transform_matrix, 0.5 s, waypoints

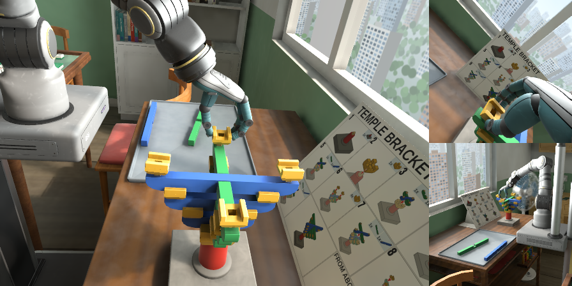R 467 -231 248, 1 1 -100, 100 -3 1, 28, tips 13 19 104, 20 59 105, 5 59 105. Base. Camera 398 -684 493, 11 85 -51, 99 -7 10
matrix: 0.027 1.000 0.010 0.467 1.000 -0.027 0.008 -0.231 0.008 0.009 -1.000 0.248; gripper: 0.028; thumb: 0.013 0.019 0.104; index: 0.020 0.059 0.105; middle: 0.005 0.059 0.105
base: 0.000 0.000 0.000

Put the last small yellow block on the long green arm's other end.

matrix: 0.017 1.000 0.018 0.467 0.999 -0.017 -0.040 -0.229 -0.040 0.019 -0.999 0.249; gripper: 0.013; thumb: 0.014 0.029 0.102; index: 0.020 0.054 0.104; middle: 0.005 0.055 0.104
